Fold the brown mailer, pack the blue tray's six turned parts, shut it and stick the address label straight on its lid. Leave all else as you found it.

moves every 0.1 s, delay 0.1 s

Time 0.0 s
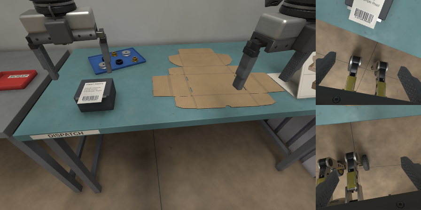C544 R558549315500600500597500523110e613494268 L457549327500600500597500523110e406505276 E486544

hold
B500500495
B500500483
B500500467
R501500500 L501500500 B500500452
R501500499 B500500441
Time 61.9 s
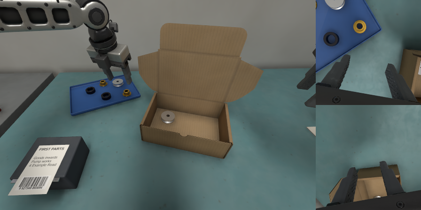C542 R580550310505599516474517405041e621515247 L463572369510597522592499461063e407513304 E512542

L473500558503505499500e518507514
L481504556503504499500
L488511550503504500500
L493519544503504500500
L496535532503505499500
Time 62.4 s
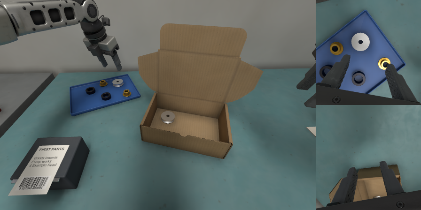C542 R580550310505599516474517405041e621515247 L455576394513596525589499454063e421521313 E512542

L499550518503505499500
L500538508
L502514503
hold
L501500500
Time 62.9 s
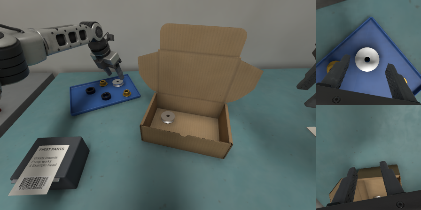C542 R580550310505599516474517405041e621515247 L454591399515595526587500450063e426530316 E512542

L500501500
L501509500
L501519500
L501524501e504508501
L500523500
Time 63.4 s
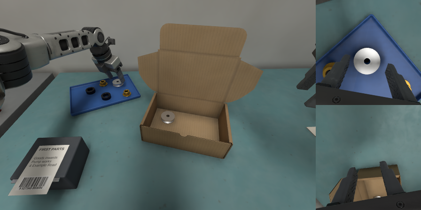C542 R580550310505599516474517405041e621515247 L454598399515595526587500450063e427533316 E512542

L500513500
L500505500
hold
hold
L500500500500500500460
L500500500500500500460
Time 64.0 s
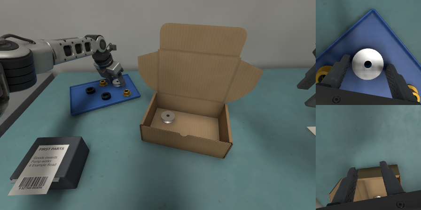C542 R580550310505599516474517405041e621515247 L454601399515595527587500450063e428535316 E512542

L500500500500500500460
L500500500500500500490
L500497500500500500490
L500474500500500500490
L500447499
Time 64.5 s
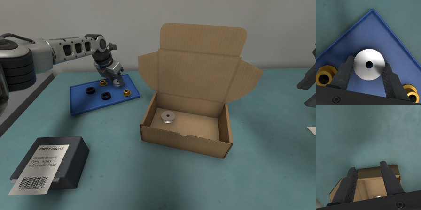C542 R580550310505599516474517405041e621515246 L454597399515595527587500450048e427532316 E512542

L504436491
L510441482e482465489
L515460470500498500500e476470486
L521480459500496500500e472478483
L525493452499496500500e475484483
